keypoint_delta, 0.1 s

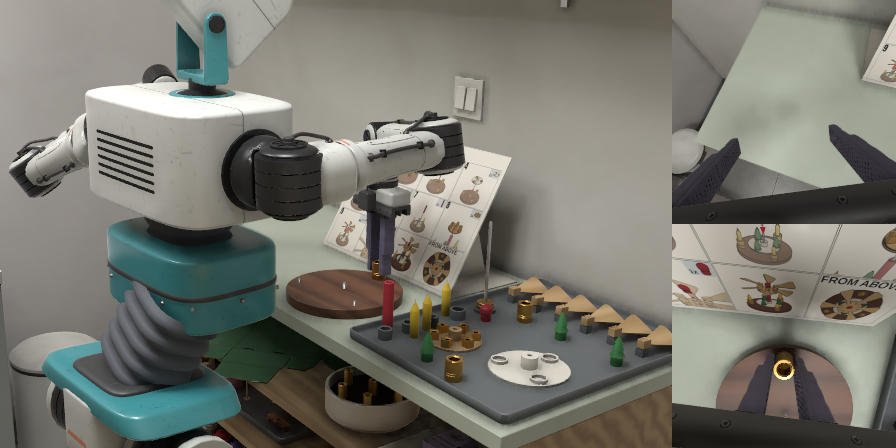R 97 574 1690, 0 100 0, 54 0 -84, 28. L -286 459 1931, 24 87 44, 88 0 -48, 128. Base. Camera 618, 1 28 96, 100 -2 0

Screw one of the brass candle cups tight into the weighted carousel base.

R500501500505499493495499507 L500500500 B500500500
